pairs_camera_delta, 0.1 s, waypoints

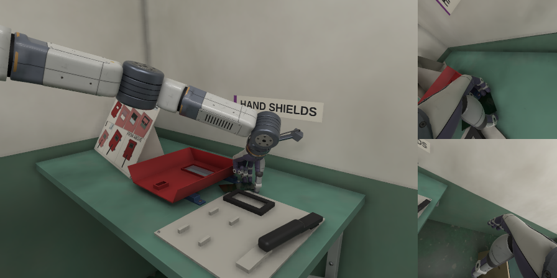R 233 -40 178, 2 96 27, 89 -13 43, 96, tips 15 -12 123, 21 106 124, 4 106 125, -13 107 122, -28 104 102. L 131 135 824, 2 96 28, 26 27 -93, 53, tips 15 -13 125, 24 -81 125, 7 -81 126, -10 -40 66, -22 -39 60. Base. Camera 363, -1 -96 -27

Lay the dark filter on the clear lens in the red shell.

R: position x=+0 y=+0 z=+0 | L: position x=-3 y=+2 z=+1 rotation rx=+0.1 ry=-0.1 rz=+0.1 grip=+3 thumb thumb_x=+0 thumb_y=+2 thumb_z=+0 index index_x=+0 index_y=+0 index_z=+0 middle middle_x=+0 middle_y=+0 middle_z=-1 ring ring_x=+0 ring_y=+0 ring_z=+0 little little_x=+0 little_y=+0 little_z=+0 | base forward=+0 left=+0 turn_left=+0.0
